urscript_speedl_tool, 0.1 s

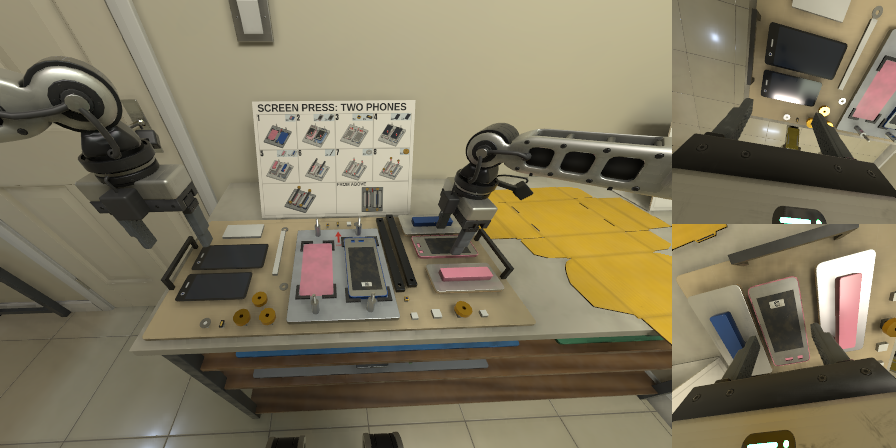R 256 356 361, 0 100 0, 4 0 -100, 72. L -261 262 258, 1 100 0, 100 -1 4, 83. Base. Camera 1230, 0 66 75, 100 0 0

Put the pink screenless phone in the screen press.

speedl(in_tool([0.000, 0.000, 0.000, 0.00, 0.00, 0.00]), a=5) # right
rq_move(88) # right
speedl(in_tool([0.000, 0.000, 0.000, 0.00, 0.00, 0.00]), a=5) # left
rq_move(63) # left
set_base([0.000, 0.000, 0.00])
